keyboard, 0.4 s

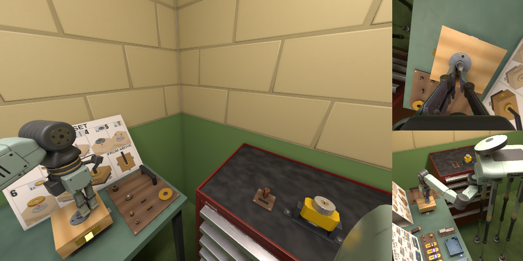R -339 383 269, 0 100 0, -93 0 37, 8. Base. Camera 475, 0 42 91, 100 0 0

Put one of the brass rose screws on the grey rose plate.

> r2 z10
